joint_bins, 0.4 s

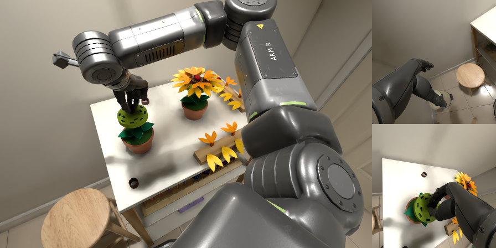R joints 116 45 -109 115 76 -99 126, 455 -236 997, -2 8 -100, 52 -85 -8, 13, tips 15 33 124, 23 60 125, 6 62 125, -10 43 57, -22 42 52. L joints 97 69 -65 125 81 -86 46, 416 260 1095, 0 -1 -100, -99 17 0, 96, tips 15 12 123, 21 -106 124, 4 -106 125, -13 -107 122, -28 -104 102. Torso joints 276. Base. Head -47 46. Camera 73 -58 1364, 44 -51 -74, -73 -69 4

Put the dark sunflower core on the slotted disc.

126 128 127 128 126 129 129 0 128 131 128 128 127 128 128 126 127 127 128 127 128 128 128 128 128 128 128 128 128 128 255 128 128 128 128 128 128 128 128 128 128 128 128 128 128 128 128 128 128 128 128 128
